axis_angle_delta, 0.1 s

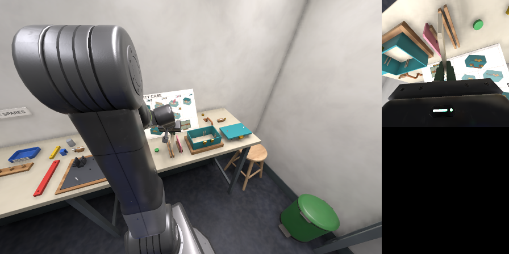R 452 -225 135, 44 -25 -86, 50 87 0, 5. Base. Camera -94 -42 613, 69 -38 -61, -48 -87 0

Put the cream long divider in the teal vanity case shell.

position: -0.4 -2.3 1.4; rotation: 0.01 0.01 -1.00 9.6; gripper: 0.0
base: 0.0 0.0 0.0
